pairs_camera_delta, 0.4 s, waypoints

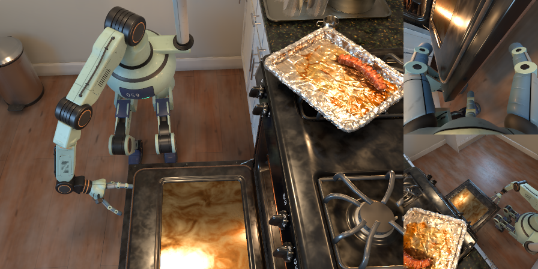R -344 265 1649, 87 27 41, -49 54 69, 142, tips 0 -82 147, 71 41 147, -71 41 147. Camera 1467, -2 -60 -80

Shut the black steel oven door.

position x=+40 y=+10 z=+15 thumb thumb_x=+0 thumb_y=-1 thumb_z=+0 index index_x=+0 index_y=+0 index_z=+0 middle middle_x=+0 middle_y=+0 middle_z=+0
